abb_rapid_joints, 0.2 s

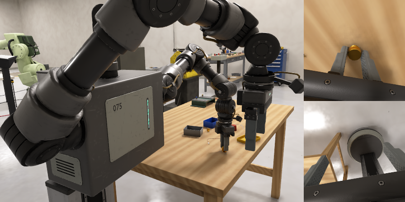R joints 140 -12 -116 87 -54 50 -166, 452 70 316, 0 0 -100, 0 -100 0, 110. L joints 25 110 -65 118 -48 0 145, 215 615 26, 0 0 -100, 66 -75 0, 28. Torso joints 683. Base. Camera 559 -548 553, -53 81 -23, 84 54 -4
T_ROB_R: MoveAbsJ [139.6,-11.6,-115.6,86.7,-54.2,50.2,-166.4], vmax, fine, tool0;
T_ROB_R: g_MoveTo 110.0;
T_ROB_L: MoveAbsJ [24.9,110.0,-64.7,118.3,-47.9,-0.4,144.7], vmax, fine, tool0;
T_ROB_L: g_MoveTo 28.2;
Set_torso [682.8];
Set_base [0.0,0.0,0.0];

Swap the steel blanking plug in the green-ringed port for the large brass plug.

T_ROB_L: MoveAbsJ [24.9,110.1,-64.9,118.4,-47.8,-0.5,144.7], vmax, fine, tool0;
T_ROB_L: g_MoveTo 0.0;
